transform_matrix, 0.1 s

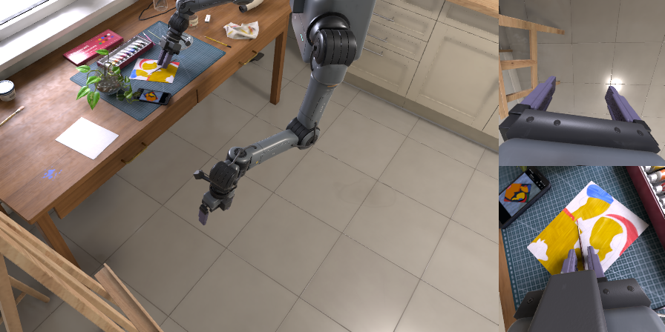R 604 -427 24, 46 38 -80, 64 -77 0, 22. L 413 459 92, 16 -2 -99, -79 -60 -11, 94. Base. Camera 429 1268 1344, -10 -62 -78, -99 11 3
right matrix: 0.618 0.640 0.457 0.604 0.515 -0.769 0.379 -0.427 0.594 0.001 -0.805 0.024; gripper: 0.022
left matrix: 0.593 -0.790 0.155 0.413 -0.797 -0.603 -0.023 0.459 0.112 -0.110 -0.988 0.092; gripper: 0.094
base: 0.000 0.000 0.000

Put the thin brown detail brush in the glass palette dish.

right matrix: 0.619 0.638 0.457 0.603 0.515 -0.770 0.378 -0.427 0.593 0.002 -0.805 0.023; gripper: 0.000
